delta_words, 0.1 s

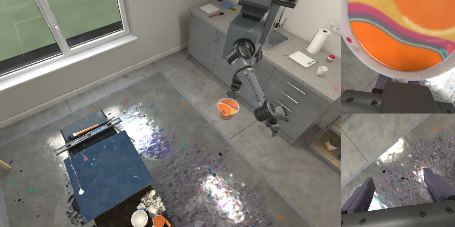R 756 1311 819, 24 97 3, 12 0 -99, 94. L 457 1228 1017, -15 93 -33, -91 0 42, 24. Base. Camera 1535, -1 80 60, 100 1 0

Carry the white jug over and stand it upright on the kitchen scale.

R left 1 away 1 tipaway 0 L left 1 up 4 away 1 tipnear 2 tipleft 1 close 23 B516542512
